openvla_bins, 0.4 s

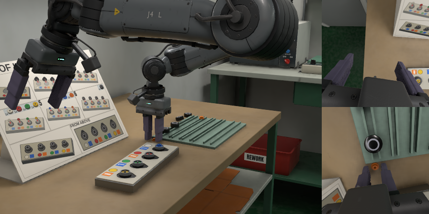R -22 89 1342, 0 97 25, 87 12 -47, 26. L -250 -12 875, -43 84 32, 58 -2 82, 94. Base. Camera 430, 0 -97 -24

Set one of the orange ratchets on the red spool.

129 128 128 128 128 128 0 128 128 128 128 128 128 255 128 128 128
